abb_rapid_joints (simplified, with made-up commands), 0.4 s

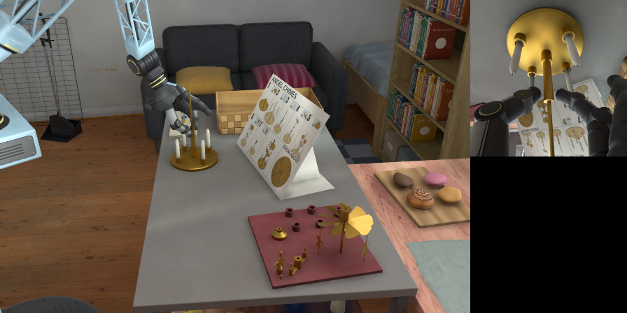R joints 16 46 33 120 -95 48 59, 696 -3 127, 35 -40 -85, 83 55 8, 23, tips 0 -25 175, 30 100 174, 0 22 177, -30 100 174. Torso joints 588. Camera -62 -1254 798, 53 70 -48, 79 -61 -2
MoveAbsJ [16.4,45.9,33.4,120.2,-95.4,48.4,58.7], v10, fine, tool0;
g_MoveTo 23.3;
Set_thumb [0.0,-24.6,175.1];
Set_index [30.3,100.0,173.8];
Set_middle [0.0,22.0,177.1];
Set_ring [-30.3,99.9,173.5];
Set_torso [587.8];

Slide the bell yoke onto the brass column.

MoveAbsJ [19.0,38.9,37.0,120.5,-86.5,48.6,50.4], v200, fine, tool0;
g_MoveTo 53.8;
Set_thumb [0.0,-39.6,176.1];
Set_index [30.3,123.4,158.2];
Set_middle [0.0,36.9,178.2];
Set_ring [-30.3,123.2,158.3];
